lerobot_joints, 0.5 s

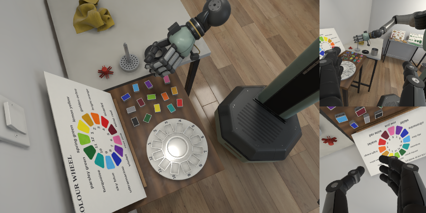R joints 52 92 -85 130 8 -53 22, 548 -450 202, 85 -26 -45, 42 86 29, 31, tips 0 -27 145, 23 22 146, 0 22 146, -23 22 146. L joints 61 52 -60 92 -48 59 141, 515 86 327, -24 -97 -7, -97 23 10, 126, tips 0 76 145, 23 -74 147, 0 -74 147, -23 -74 147. Torso joints 760. Camera 788 -184 748, -27 -26 -93, -69 72 0
{"right_j1.pos": 51.9, "right_j2.pos": 91.6, "right_j3.pos": -85.1, "right_j4.pos": 129.7, "right_j5.pos": 8.5, "right_j6.pos": -53.3, "right_j7.pos": 21.8, "right_grip.pos": 24, "right_thumb_x.pos": 0.0, "right_thumb_y.pos": -26.8, "right_thumb_z.pos": 144.6, "right_index_x.pos": 23.0, "right_index_y.pos": 21.8, "right_index_z.pos": 146.2, "right_middle_x.pos": 0.0, "right_middle_y.pos": 21.8, "right_middle_z.pos": 146.2, "right_ring_x.pos": -23.0, "right_ring_y.pos": 21.8, "right_ring_z.pos": 146.2, "left_j1.pos": 60.6, "left_j2.pos": 52.3, "left_j3.pos": -60.4, "left_j4.pos": 92.3, "left_j5.pos": -47.7, "left_j6.pos": 59.1, "left_j7.pos": 141.5, "left_grip.pos": 100, "left_thumb_x.pos": 0.0, "left_thumb_y.pos": 75.8, "left_thumb_z.pos": 144.9, "left_index_x.pos": 23.0, "left_index_y.pos": -74.1, "left_index_z.pos": 146.5, "left_middle_x.pos": 0.0, "left_middle_y.pos": -74.1, "left_middle_z.pos": 146.5, "left_ring_x.pos": -23.0, "left_ring_y.pos": -74.1, "left_ring_z.pos": 146.5, "t1.pos": 759.9}

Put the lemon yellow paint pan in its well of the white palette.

{"right_j1.pos": 48.5, "right_j2.pos": 76.4, "right_j3.pos": -88.2, "right_j4.pos": 123.1, "right_j5.pos": 23.9, "right_j6.pos": -67.7, "right_j7.pos": 60.8, "right_grip.pos": 25, "right_thumb_x.pos": 0.0, "right_thumb_y.pos": -25.4, "right_thumb_z.pos": 145.3, "right_index_x.pos": 23.0, "right_index_y.pos": 22.8, "right_index_z.pos": 146.4, "right_middle_x.pos": 0.0, "right_middle_y.pos": 22.8, "right_middle_z.pos": 146.4, "right_ring_x.pos": -23.0, "right_ring_y.pos": 22.8, "right_ring_z.pos": 146.4, "left_j1.pos": 60.5, "left_j2.pos": 52.3, "left_j3.pos": -60.5, "left_j4.pos": 92.3, "left_j5.pos": -47.7, "left_j6.pos": 59.1, "left_j7.pos": 141.3, "left_grip.pos": 100, "left_thumb_x.pos": 0.0, "left_thumb_y.pos": 75.8, "left_thumb_z.pos": 144.9, "left_index_x.pos": 23.0, "left_index_y.pos": -74.1, "left_index_z.pos": 146.5, "left_middle_x.pos": 0.0, "left_middle_y.pos": -74.1, "left_middle_z.pos": 146.5, "left_ring_x.pos": -23.0, "left_ring_y.pos": -74.1, "left_ring_z.pos": 146.5, "t1.pos": 761.7}
